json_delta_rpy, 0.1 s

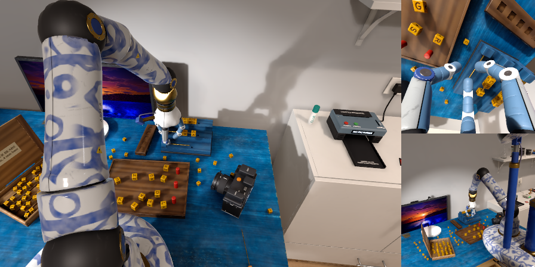R 559 -27 112, 8 0 -100, 99 -6 8, 26, tips 0 -21 146, 18 11 147, -18 10 147. Base. Camera -78 -167 731, 73 3 -68, 7 -100 3

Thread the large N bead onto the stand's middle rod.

{"arm": {"position": {"x": -20.3, "y": 18.9, "z": -9.0}, "rotation": {"roll": 0.2, "pitch": -0.1, "yaw": 1.3}}}
